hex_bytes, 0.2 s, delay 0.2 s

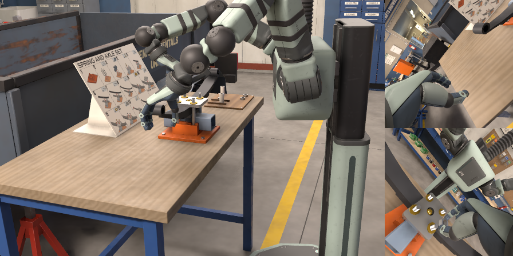R -65 406 1560, 4 100 0, 94 -4 -35, 7, tips 12 26 104, 13 53 105, 6 38 52, -9 36 46. L -87 390 1113, 0 100 1, 94 0 -35, 40, tips 37 -22 103, 17 -75 105, 6 -75 107, -11 -74 102. Base. Camera 1388, -1 34 94, 100 3 0

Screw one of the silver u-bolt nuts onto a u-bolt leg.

7FA80181F7FE8047F3FFF800800800800800800800800800800800800800800800800800800813800800800800800800800800800800800800800800800
